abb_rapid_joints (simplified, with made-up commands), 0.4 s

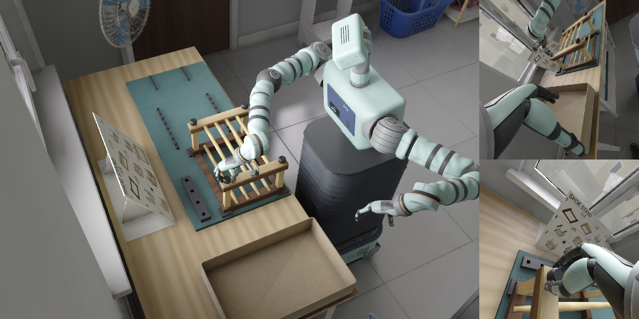R joints 119 9 -93 48 110 -102 126, 624 79 202, 0 0 -100, 87 -50 0, 23, tips 13 20 105, 18 56 105, 3 56 105. L joints 123 144 -94 118 155 -95 -10, 299 464 281, 0 0 -100, -76 64 0, 81, tips 13 10 103, 18 -89 104, 3 -90 105. Torso joints 187. Base. Camera 1021 989 1489, -28 -58 -76, -91 42 1
T_ROB_R: MoveAbsJ [119.1,9.2,-93.0,48.3,109.9,-101.7,126.1], v10, fine, tool0;
T_ROB_R: g_MoveTo 23.1;
T_ROB_R: Set_thumb [12.9,20.4,104.8];
T_ROB_R: Set_index [17.8,56.0,104.9];
T_ROB_R: Set_middle [3.0,56.2,105.2];
T_ROB_L: MoveAbsJ [122.6,143.9,-94.2,117.8,154.6,-95.3,-9.9], v10, fine, tool0;
T_ROB_L: g_MoveTo 80.6;
T_ROB_L: Set_thumb [12.7,10.3,103.3];
T_ROB_L: Set_index [17.8,-89.0,104.3];
T_ROB_L: Set_middle [3.4,-89.5,105.3];
Set_torso [186.9];
Set_base [0.0,0.0,0.0];

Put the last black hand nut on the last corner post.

T_ROB_R: MoveAbsJ [121.2,9.6,-91.3,46.5,112.0,-104.4,124.7], v80, fine, tool0;
T_ROB_R: g_MoveTo 35.9;
T_ROB_R: Set_thumb [12.8,13.3,104.8];
T_ROB_R: Set_index [17.8,64.2,104.9];
T_ROB_R: Set_middle [3.0,64.3,105.2];
Set_base [0.2,0.0,0.0];
